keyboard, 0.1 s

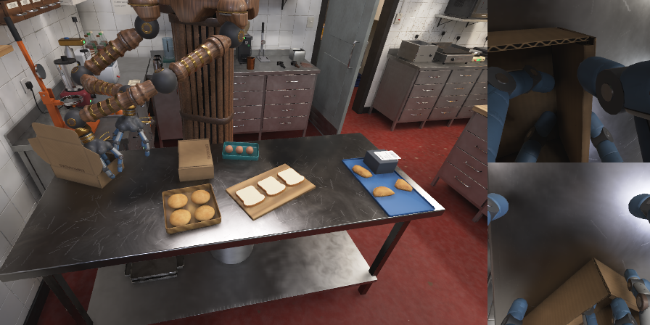R -555 774 1143, -8 97 -23, -32 -25 -92, 176, tips 0 -98 179, 98 0 179, 1 98 179, -97 0 179. L -601 810 989, 36 93 -11, 84 -26 48, 52, tips 0 35 179, 36 0 179, 0 -36 179, -36 0 178. Base. Camera 1723, 2 59 81, 100 -4 0

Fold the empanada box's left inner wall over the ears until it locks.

R> d2 r6 w1 x26 L> x1
